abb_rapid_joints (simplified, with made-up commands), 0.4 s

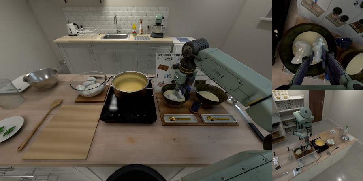R joints 83 105 -73 102 -77 98 2, 667 -242 90, 12 -6 -99, 35 -93 10, 22. Torso joints 619. Base. Head 0 40. Camera 241 0 458, 77 0 -64, 0 -100 0
MoveAbsJ [82.5,105.4,-73.1,101.9,-77.2,97.6,1.7], v10, fine, tool0;
g_MoveTo 22.5;
Set_torso [619.1];
Set_base [0.0,0.0,0.0];
Set_head [-0.1,40.1];

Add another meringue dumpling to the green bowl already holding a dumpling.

g_MoveTo 31.6;
Set_base [0.0,-0.1,0.0];
